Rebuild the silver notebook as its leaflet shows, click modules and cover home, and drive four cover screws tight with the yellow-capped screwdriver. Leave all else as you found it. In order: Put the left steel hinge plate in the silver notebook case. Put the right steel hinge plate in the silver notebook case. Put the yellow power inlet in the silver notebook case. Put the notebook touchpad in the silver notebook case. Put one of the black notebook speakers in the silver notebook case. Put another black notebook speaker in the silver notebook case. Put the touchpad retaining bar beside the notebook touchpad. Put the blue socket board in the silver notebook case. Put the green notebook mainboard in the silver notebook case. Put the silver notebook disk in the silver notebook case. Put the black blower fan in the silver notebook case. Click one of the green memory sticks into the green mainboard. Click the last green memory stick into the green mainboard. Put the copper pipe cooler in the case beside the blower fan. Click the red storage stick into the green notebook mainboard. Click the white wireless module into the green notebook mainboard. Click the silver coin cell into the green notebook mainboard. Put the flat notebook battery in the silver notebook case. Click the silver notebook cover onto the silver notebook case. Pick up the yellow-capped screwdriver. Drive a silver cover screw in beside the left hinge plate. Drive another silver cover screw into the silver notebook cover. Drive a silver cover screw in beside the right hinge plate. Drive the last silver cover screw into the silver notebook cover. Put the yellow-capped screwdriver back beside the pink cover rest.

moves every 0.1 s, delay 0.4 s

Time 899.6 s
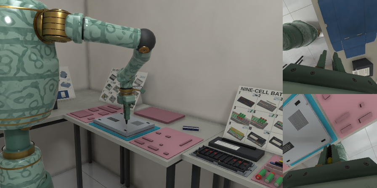C513 R481598539501600501523501403012e502499485 L309579586500600500475500597022e250492559

R499500499500561500500
R499500499500561500500
R499500500501561500500
R499500500501561500500e500498502
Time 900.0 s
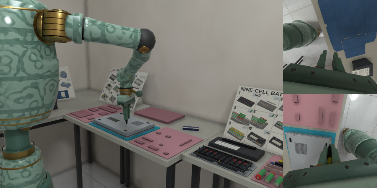C513 R481598539502600499431501428012e502499486 L310579586500600500475500597022e250492559

R499500500501561500500
R499500500501561501500
R499500500501560501500
R500500500501560501500
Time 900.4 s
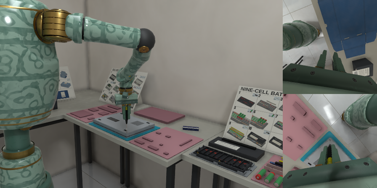C513 R481599539501600498400501508012e502499486 L309579586500600500475500597022e250492559

R500500500501561501500e500498501
R500500500500561501500
R501500500500560501500
R501500501500556500500
